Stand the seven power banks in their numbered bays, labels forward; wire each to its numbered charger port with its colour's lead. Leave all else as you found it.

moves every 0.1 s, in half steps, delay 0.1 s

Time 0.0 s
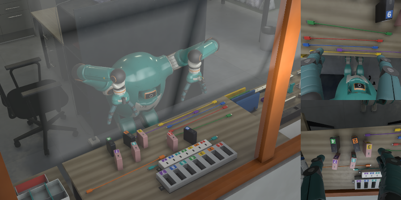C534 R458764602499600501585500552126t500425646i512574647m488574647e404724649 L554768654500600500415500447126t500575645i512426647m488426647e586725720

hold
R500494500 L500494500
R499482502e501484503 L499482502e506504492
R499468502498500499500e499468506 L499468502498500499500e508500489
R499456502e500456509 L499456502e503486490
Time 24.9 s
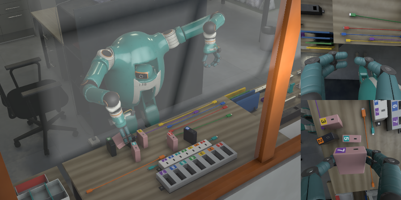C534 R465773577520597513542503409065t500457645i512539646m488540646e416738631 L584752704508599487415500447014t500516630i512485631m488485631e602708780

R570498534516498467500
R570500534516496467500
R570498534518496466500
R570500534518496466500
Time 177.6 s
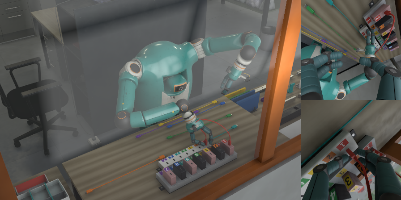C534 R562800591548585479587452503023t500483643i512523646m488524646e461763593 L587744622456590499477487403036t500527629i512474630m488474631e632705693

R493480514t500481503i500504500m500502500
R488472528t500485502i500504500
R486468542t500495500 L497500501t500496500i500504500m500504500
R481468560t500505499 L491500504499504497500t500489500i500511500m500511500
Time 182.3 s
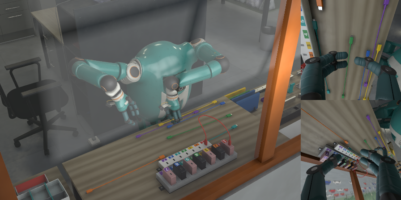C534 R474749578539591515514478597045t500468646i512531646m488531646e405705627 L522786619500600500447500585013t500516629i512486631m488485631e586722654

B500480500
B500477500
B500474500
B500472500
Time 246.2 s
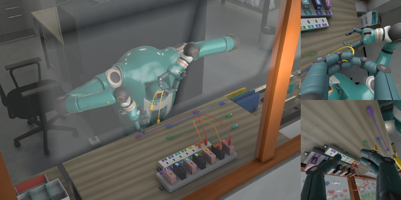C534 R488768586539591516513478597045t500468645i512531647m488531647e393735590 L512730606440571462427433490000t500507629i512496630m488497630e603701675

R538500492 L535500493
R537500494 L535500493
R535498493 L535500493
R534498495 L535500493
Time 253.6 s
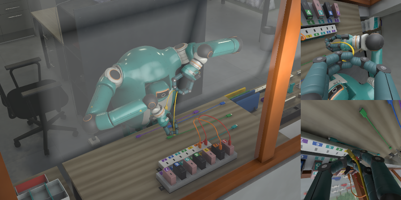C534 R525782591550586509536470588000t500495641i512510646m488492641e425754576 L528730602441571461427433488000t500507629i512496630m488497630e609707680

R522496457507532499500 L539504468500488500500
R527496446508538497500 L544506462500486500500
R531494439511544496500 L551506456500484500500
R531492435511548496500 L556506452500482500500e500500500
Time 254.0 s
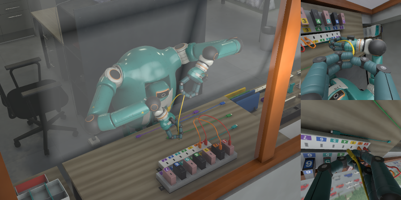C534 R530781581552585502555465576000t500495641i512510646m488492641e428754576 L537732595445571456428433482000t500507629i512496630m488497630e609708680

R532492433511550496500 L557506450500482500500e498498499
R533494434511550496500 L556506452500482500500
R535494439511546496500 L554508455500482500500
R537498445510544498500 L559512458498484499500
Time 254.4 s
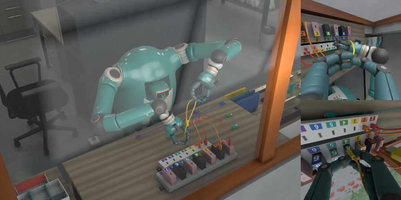C534 R538780564552585488579457544000t500495641i512510646m488492641e437754574 L551733583452571448432433471000t500507629i512496630m488497630e609709679

R538500456508540497500 L560514465498486499500
R539502471506534496500 L559518476500490500500
R542504483505526498500 L559522485500492500500m500510494
R546508494504520500500 L562528493
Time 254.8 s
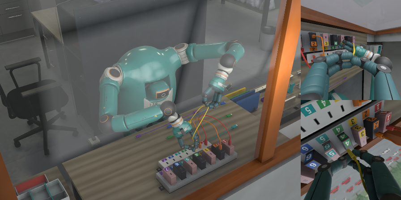C534 R546780557549585480586454521000t500495641i512510646m488492641e445754574 L562737577456571445434433466000t500507629i512496630m488497630e609711678

R549510505503516499500 L564532501
R551512510503512499500 L563532505i500510494
R548512511503510499500 L558530505
R542510510501508498500 L554528505
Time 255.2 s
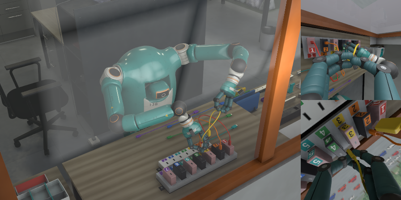C534 R557782558547585477588454510000t500495641i512510646m488492641e456754575 L576744577457571444434433465000t500507629i512496630m488497630e613717681

R533508510501508498500 L543524504
R526506506501506498500 L534518504
R518504505 L521512504
R510502503500502500500 L513508502
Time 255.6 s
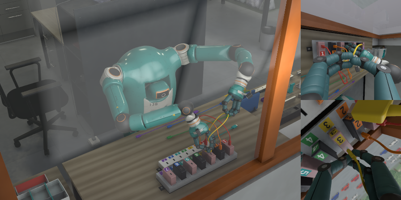C534 R564784560547585476588453505000t500495641i512510646m488492641e464755577 L585748578457571444434433465000t500507629i512496630m488497630e615721683

hold
hold
R500502500 L500500500
hold
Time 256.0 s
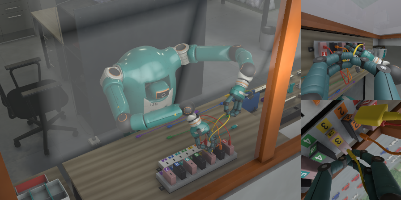C534 R564784560546585475588453504000t500495641i512510646m488492641e466755578 L586749578457571444434433465000t500507629i512496630m488497630e615721684

hold
hold
hold
hold
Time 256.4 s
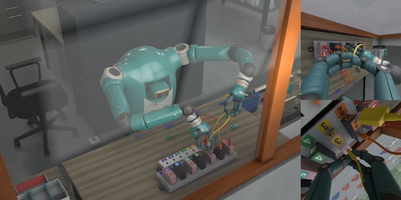C534 R564784560546585475588453505000t500495641i512510646m488492641e466755578 L586749578457571444434433465000t500507629i512496630m488497630e615721684

hold
hold
hold
R500502500499504502500
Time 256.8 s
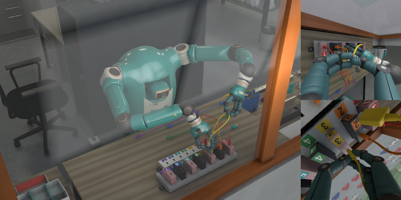C534 R564784560546585475588453505000t500495641i512510646m488492641e466755578 L586749578457571444434433465000t500507629i512496630m488497630e615721684

R500504500496506503500
R499506502496506504500
R497506501496506504500
R500506500
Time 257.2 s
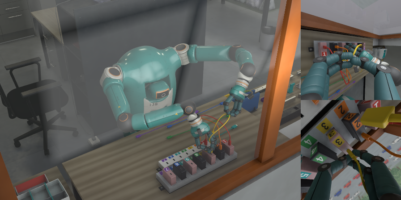C534 R564785560543586471590456502000t500495641i512510646m488492641e467755578 L586749578457571444434433465000t500507629i512496630m488497630e615721684

R500508500
R500508500
R500506500
R500506500
hold
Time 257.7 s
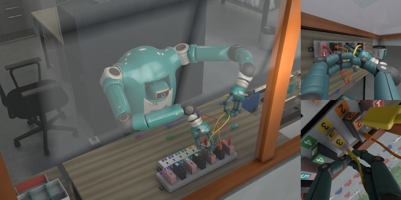C534 R564786560543585470590456502000t500496641i512511646m488492641e467755578 L586749578457571444434433465000t500507629i512496630m488497630e615721684

hold
R500502500
R500498500
R500494500
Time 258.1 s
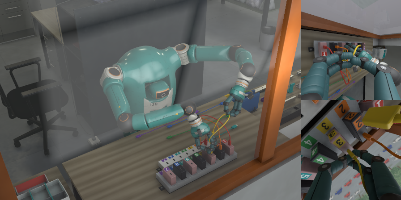C534 R564786560542586470590456502000t500496641i512511646m488492641e467755578 L586749578457571444434433465000t500507629i512496630m488497630e615721684

R501492498
R501494498
hold
hold
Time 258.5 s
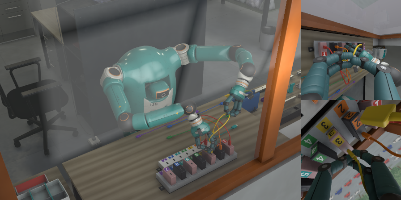C534 R564785560542586470590456502000t500496641i512511646m488492641e467754578 L586749578457571444434433465000t500507629i512496630m488497630e615721684

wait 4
R500500500503500499500
R498502499505498498500
R499504497505498498500
R499506497505500498500
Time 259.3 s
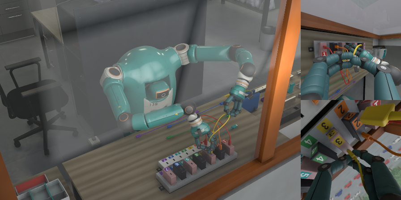C534 R564785560543586473589455501000t500496641i512511646m488492641e467755578 L586749578457571444434433465000t500507629i512496630m488497630e615721684

R500508500
R500508500
R500508500
R500510500
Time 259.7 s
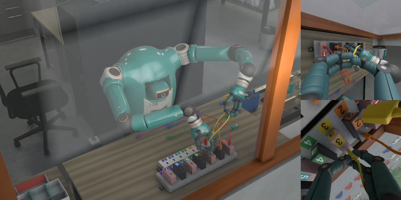C534 R564786559544586474589455500000t500496641i512511646m488492641e466755578 L586749578457571444434433465000t500507629i512496630m488497630e615721684

hold
hold
hold
R500512500503500499500
R500516500
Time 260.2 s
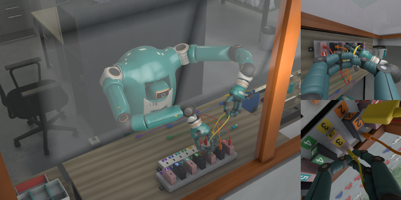C534 R564786559544586474589454500000t500496641i512511646m488492641e466756578 L586749578457571444434433465000t500507629i512496630m488497630e615721684

R498522499503500499500
R499530497504500497500
R499530497504500497500
R499528497503500499500t500524483i500467482m500484489 Li500510494
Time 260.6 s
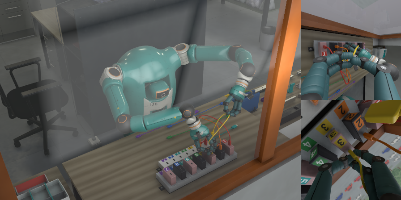C534 R564788559547585476588452499000t500499639i512513646m488490640e465757578 L586749578457571444434433465000t500507629i512497630m488497630e615721684

R501528498502500501500e494506499
R501526498
hold
hold
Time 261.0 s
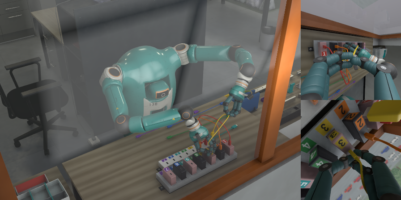C534 R564789559548585477587450499000t500499639i512514647m488490640e464758578 L586750578457571444434433465000t500507629i512497631m488497630e615722684

hold
hold
hold
R503520499500500504500
R503518499499500506500
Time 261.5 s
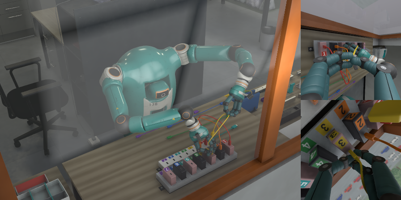C534 R564789559548585476587451500000t500499639i512513647m488490640e464758578 L586749578457571444434433465000t500507629i512497631m488497630e615722684

R502516501499502506500
R502512501496502507500
R504508502496500507500t500523483i500467482m500485489
R504504502t500514491i500476488m500495496
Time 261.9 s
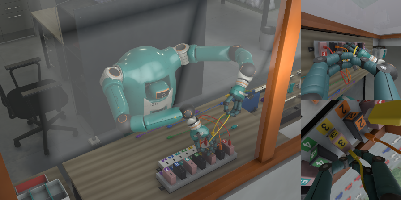C534 R564789559544586474589454500000t500499639i512513647m488490640e465756578 L586749578457571444434433465000t500507629i512497631m488497630e615722684

R502502501500500504500t500495502i500494497m500516504
R502500501t500480506i500507500m500524506
R502500501t500477506i500509500m500531506
Rt500479506i500510500m500530507
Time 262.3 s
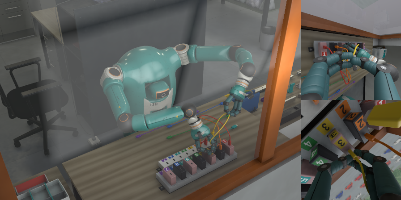C534 R564788559542587474590456500000t500495640i512516646m488496640e467755578 L586749578457571444434433465000t500507629i512497631m488497630e615721684

R500498500t500487503i500506500m500520504
R497498501t500491503i500502500
R496494503t500491503i500499500m500501500
R496486507
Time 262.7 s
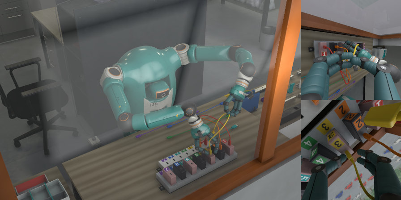C534 R564787560542587474590456500029t500477646i512523647m488522646e467754578 L586749578457571444434433465000t500507629i512497631m488497630e615721684

R495476513t500499500 L498500499501498503500
R491470522500498500500t500502499 L496500500504494506500
R484470528500496500500t500499499i500504500m500504500 L491502500509490509500
R478472531497492501500 L485502499514486516500
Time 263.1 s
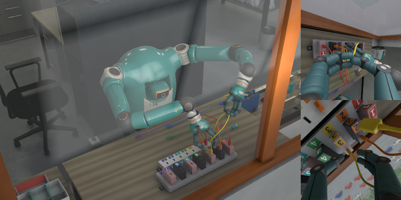C534 R562781563543587474590456501029t500475646i512522646m488522646e466753577 L586749578457571444438432462000t500507629i512497631m488497630e615721684

R471474530496488503500t500496500i500505500m500504500 L478502500518480522500
R468478524496482503500t500494500i500507500m500506500 L470502501526472529500e493486492
R464480518496474504500 L466500501532466534500e490482488
R460482509496470504500 L462500499533464537500
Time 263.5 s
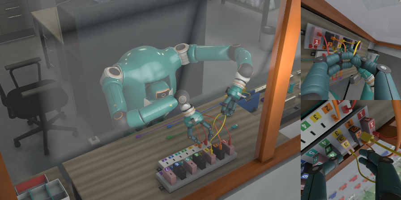C534 R556776569544587477590458513041t500471645i512529647m488528646e461751576 L580749578453571448460430441000t500507629i512497631m488497630e614720682

R460484500493466505500 L462502499534462539500
R460484495493464505500 L462500499534462539500
R460484495493464505500 L462500501536462540500
R460484495493464505500 L461502503536462540500
